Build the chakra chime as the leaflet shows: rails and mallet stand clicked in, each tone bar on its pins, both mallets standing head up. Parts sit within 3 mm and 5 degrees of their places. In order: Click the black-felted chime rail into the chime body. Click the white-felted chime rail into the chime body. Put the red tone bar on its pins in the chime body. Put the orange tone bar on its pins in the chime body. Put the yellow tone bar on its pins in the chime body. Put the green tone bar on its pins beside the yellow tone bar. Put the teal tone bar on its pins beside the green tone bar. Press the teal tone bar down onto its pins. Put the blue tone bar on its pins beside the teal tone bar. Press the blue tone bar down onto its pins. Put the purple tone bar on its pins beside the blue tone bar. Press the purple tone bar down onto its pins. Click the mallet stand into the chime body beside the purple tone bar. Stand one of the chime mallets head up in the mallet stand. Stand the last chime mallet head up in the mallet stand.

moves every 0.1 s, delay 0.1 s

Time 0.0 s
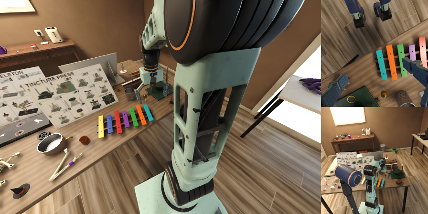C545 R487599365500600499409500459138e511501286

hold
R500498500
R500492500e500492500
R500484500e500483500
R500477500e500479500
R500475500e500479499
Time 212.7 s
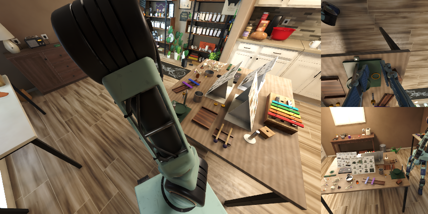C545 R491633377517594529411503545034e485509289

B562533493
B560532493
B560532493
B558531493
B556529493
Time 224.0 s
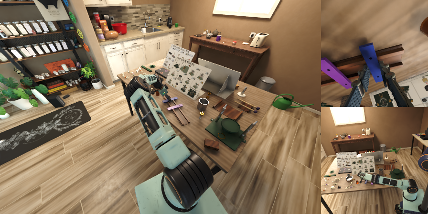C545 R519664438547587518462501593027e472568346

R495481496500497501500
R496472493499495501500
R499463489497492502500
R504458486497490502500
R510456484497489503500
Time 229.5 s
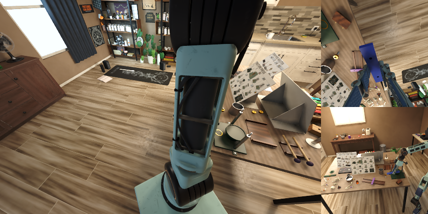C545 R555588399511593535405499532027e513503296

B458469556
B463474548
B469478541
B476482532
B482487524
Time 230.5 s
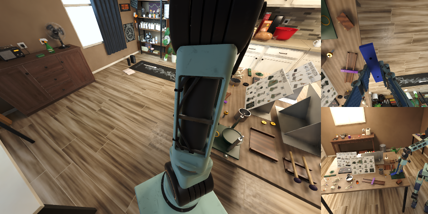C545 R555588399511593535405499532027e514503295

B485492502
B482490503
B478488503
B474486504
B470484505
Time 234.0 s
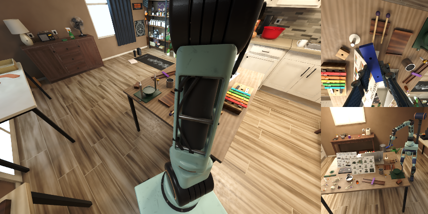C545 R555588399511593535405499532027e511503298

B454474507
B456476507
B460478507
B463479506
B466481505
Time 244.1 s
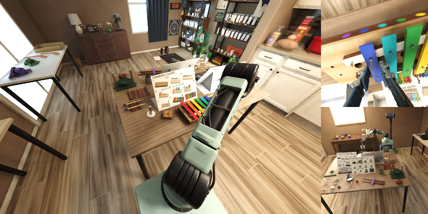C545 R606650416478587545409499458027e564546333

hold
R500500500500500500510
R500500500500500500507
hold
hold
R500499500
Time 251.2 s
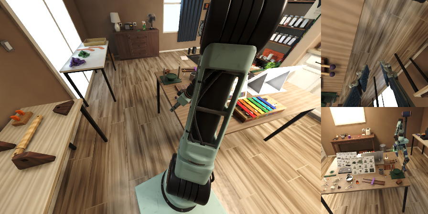C545 R521633381464589528438500421034e526506305

B523512479
B529515474
B534517469
B540520464
B545522460
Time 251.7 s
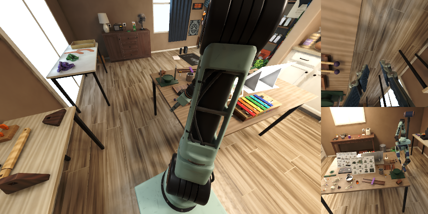C545 R521633381464589528438500421034e528506303

B549524456
B553526452
B557527449
B560528447
B562529445
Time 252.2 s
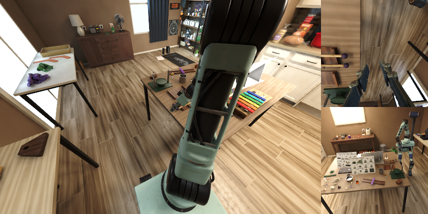C545 R521633381464589528438500421034e529506302

B564530443
B564530444
B564530443
B563529444
B563529444
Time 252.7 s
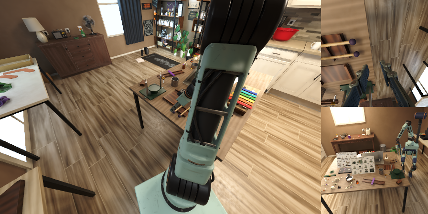C545 R521633381464589528438499421034e529506302

B561529445
B557527448
B555526451
B551525455
B546523459
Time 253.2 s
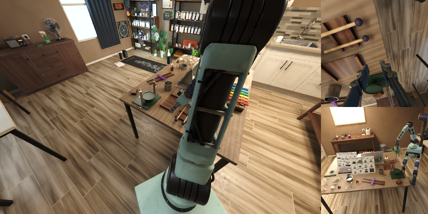C545 R521633381464589527438499421034e527506304

B542520462
B537518466
B531516472
B525513477
B519510483
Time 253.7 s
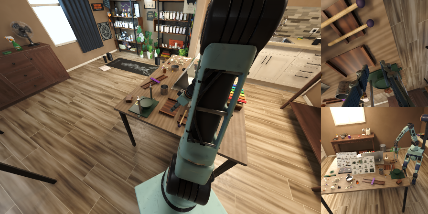C545 R521633381464589527438499421034e528506303

B513507488
B506503494
B504502495
B509506489
B519511479
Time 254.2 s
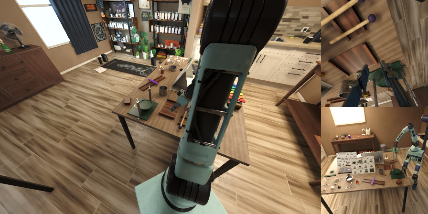C545 R521633381464589528438499421034e526506305

B529516468
B538521458
B545525449
B550528443
B554529439
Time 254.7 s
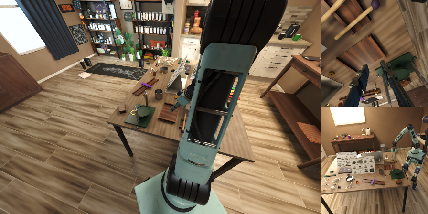C545 R521633381464589528438500421034e528506303

B557530436
B559531434
B558531435
B555529437
B551527442
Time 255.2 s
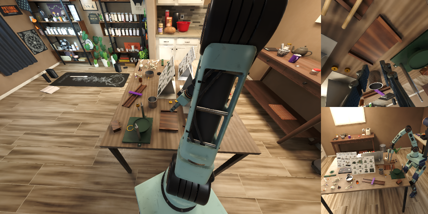C545 R521633381464589528438499421034e529506303

B545524449
B537521457
B529517465
B520511476
B512506487
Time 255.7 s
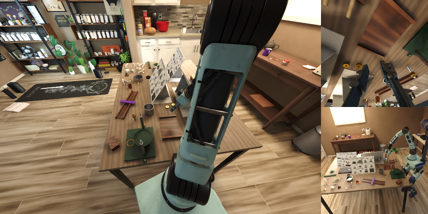C545 R521633381464589527438499421034e528506304

hold
hold
hold
hold
hold
R495500503500499500505
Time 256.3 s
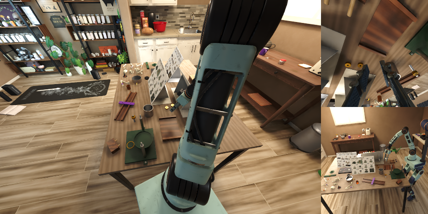C545 R521633381464589528438499421034e526506304

R488501506500498500500
R478502511500496500500
R470503515500495500500
R462504520500494500500
R456503523500493500500
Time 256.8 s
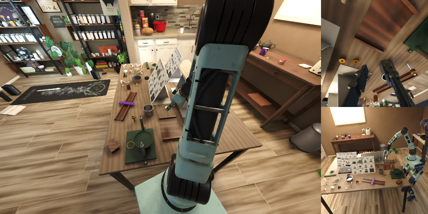C545 R512634385463589525443499418039e525508308

R455503523500493501500
R454504523501493501500
R454504523501493501500
R454504523501493501500
R454504524501493501500
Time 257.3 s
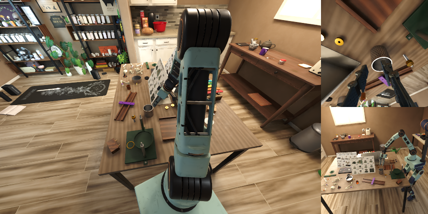C545 R485636399459589519456499410039e516516322

R454504524501492501500
R454505523501492501500
R455505522501493501500
R455506523501493502500
R455507523501493502500
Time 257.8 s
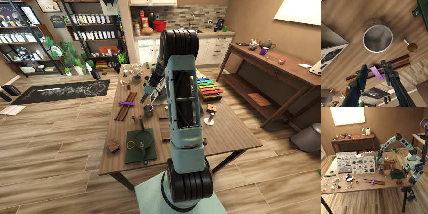C545 R462639411456589514468499405039e508524332

R456510522501493502500
R456511521502493502500e477531519
R462512519502494501500
R468512516502495501500
R478511511501497501500
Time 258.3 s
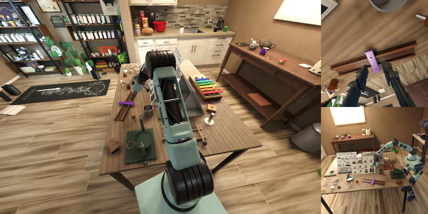C545 R437645424452587508483499402039e494544345

R487508506501498501500
R494503503
hold
hold
hold
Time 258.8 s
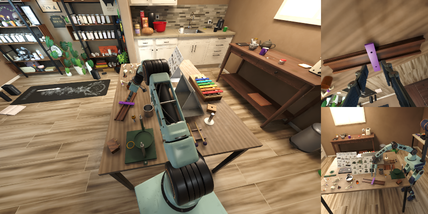C545 R432648426451587507486500401039e493548347

R498504501
R496509502
R492516502500501501500
R489521502
R487524503
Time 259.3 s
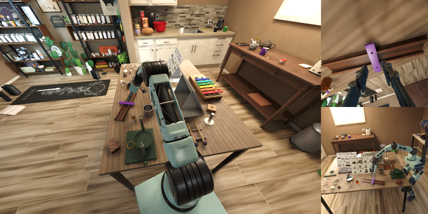C545 R430652427450587508485500401039e492551348

R487524503
R489520502
R491514501
R494508501
R497505501
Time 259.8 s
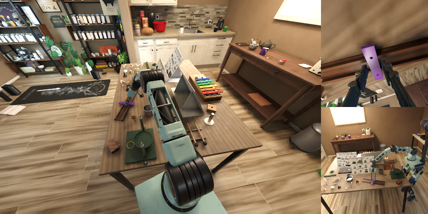C545 R424663428450586508485500401039e488561351

hold
hold
hold
R500500500500500500461
hold
hold
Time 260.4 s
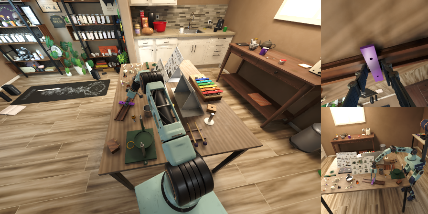C545 R423664428450586508484500401039e487562351

hold
hold
hold
hold
hold
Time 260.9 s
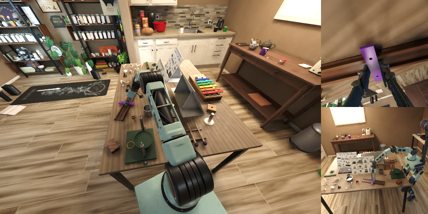C545 R423664428450586508484500401027e487562351

R502496499
R505491499
R508480500500501500500
R512471499499502500500
R515462499500502500500
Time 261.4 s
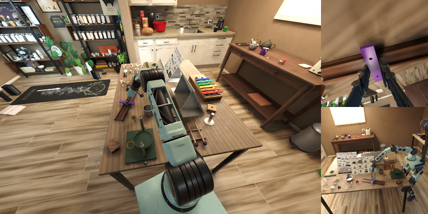C545 R426658428450586508483500401027e490555349

R518457499500503500500
R520454499499503499500
R522454499499503499500
R525457500499503499500
R528458502499504500500e510476486
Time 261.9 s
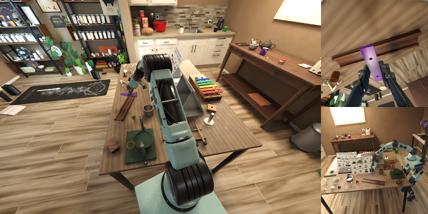C545 R436634427451587511477500403027e496538341

R530459502499504500500
R532461502500503500500
R536464503500503500500
R538466504499503499500
R540468505499504499500
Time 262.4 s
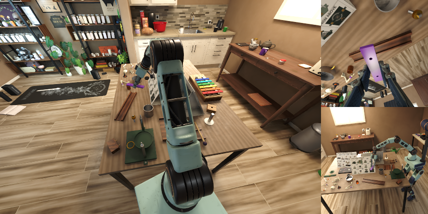C545 R454613429452587515470500404027e504528335

R541472505500504500500
R544474506500504500500
R546477506500503500500
R546480506500503500500
R547482507500504500500
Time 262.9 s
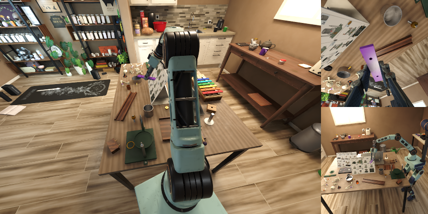C545 R476600431454587517464500407027e512524332

R547485508499504500500
R548487508500504500500
R549489508500504500500
R548489507500503500500
R544492507500503499500
